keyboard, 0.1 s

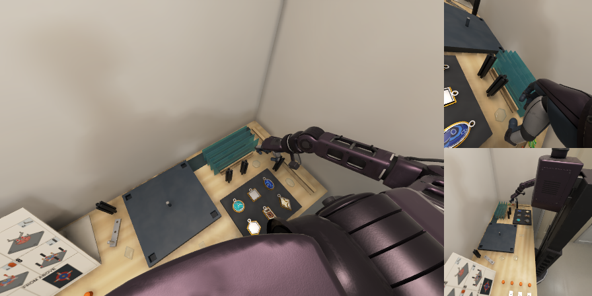R 170 590 329, 0 100 -1, -84 0 54, 23, tips 13 15 91, 13 64 92, 5 37 62, -8 34 56, -18 33 50. Base. Camera 1554, 0 85 53, 100 0 0

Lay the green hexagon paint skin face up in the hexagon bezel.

> d11 r5 w16 e7
